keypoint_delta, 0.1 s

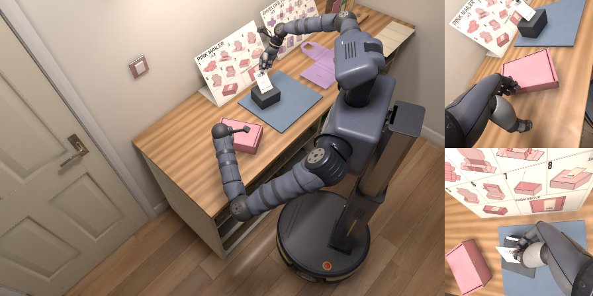R 78 1200 1309, -29 49 -82, -33 75 57, 0, tips 15 42 123, 17 53 124, 6 45 63, -10 43 55, -22 42 51. L -88 1222 870, 9 99 -12, 4 -12 -99, 72, tips 15 -4 124, 21 -90 125, 4 -90 126, -13 -91 121, -27 -92 108. Base. Camera 2184, -9 82 57, 99 11 0

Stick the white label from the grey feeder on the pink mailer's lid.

R503480496500499499500499498t502507497i501496498m500500500r500500500l500500500 L500500500500500496499501505m500500500r500500500l500500500 B500500500
